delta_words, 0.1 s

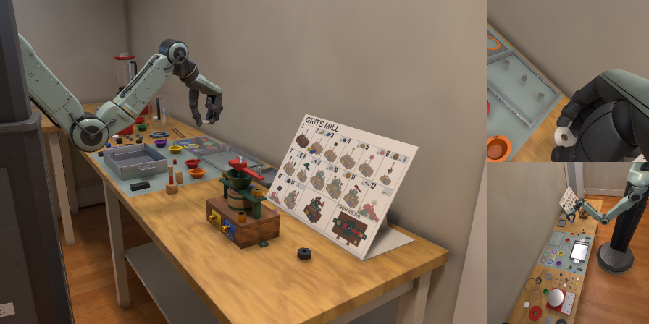R -130 316 1350, 0 100 0, 74 0 68, 24, tips 19 33 149, 31 77 150, 8 76 149, -14 51 68. Base. Camera 1327, 0 33 94, 100 0 0

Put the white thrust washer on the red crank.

R left 1 tipaway 0 close 15t501507499i500496499m500498499r500500500 B449502454
